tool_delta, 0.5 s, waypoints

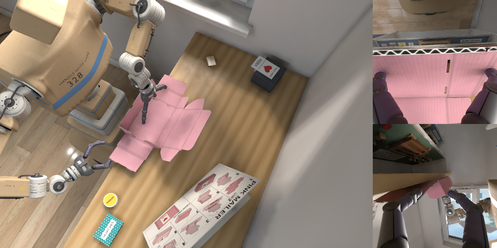R -335 1130 311, 70 23 67, -65 -16 74, 54, tips 0 -36 146, 0 35 146. L -137 1156 533, 18 98 -10, 46 1 89, 126, tips 0 102 126, 0 -102 128. Base. Camera 1152, 1 93 36, 100 -1 0

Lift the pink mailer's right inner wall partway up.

R421480527482517479502t500499500i500501500 L502501506499500500500t500494505i500509507
